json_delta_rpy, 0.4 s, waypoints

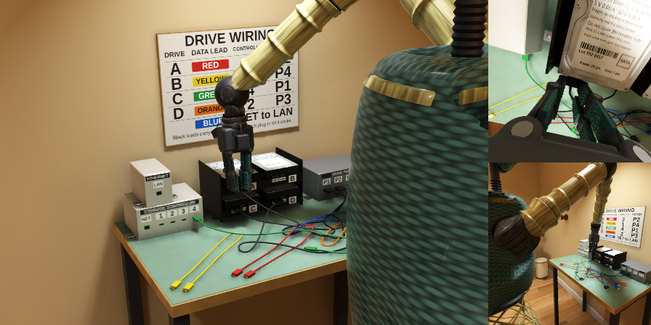R 731 -22 117, -10 1 -99, -10 -99 0, 23. Base. Camera -494 692 619, 82 -49 -30, -52 -85 -3

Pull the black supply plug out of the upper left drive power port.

{"arm": {"position": {"x": -23.9, "y": 2.7, "z": 0.0}, "rotation": {"roll": 0.1, "pitch": 0.1, "yaw": 0.0}, "grip": 0.11}}
